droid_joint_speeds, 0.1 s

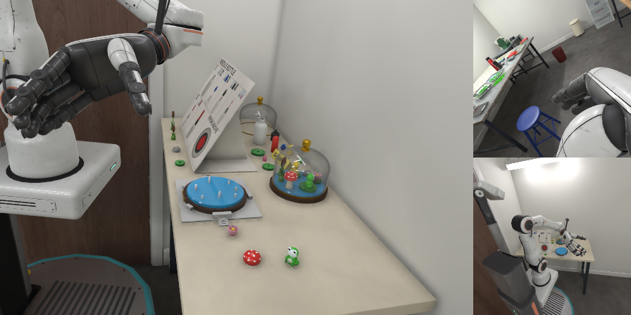R joints 7 -12 132 -100 120 165, 308 -302 1082, 17 -90 -40, -99 -14 -10, 136, tips 21 -16 175, 30 148 177, 6 149 178, -18 150 173, -40 147 146. Torso joints 407. Base. Camera 520 -749 1233, 2 91 -42, 100 3 9

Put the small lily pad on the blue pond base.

[0.00, 0.00, 0.00, 0.00, 0.00, 0.00, 0.00, 0.000, 0.000, 0.000, -0.020, 0.000, 0.000, 0.000, -0.140, 0.000, 0.000, -0.050, 0.010, 0.000, 0.000, 0.000, 0.000, 0.000, 0.000, 0.00]
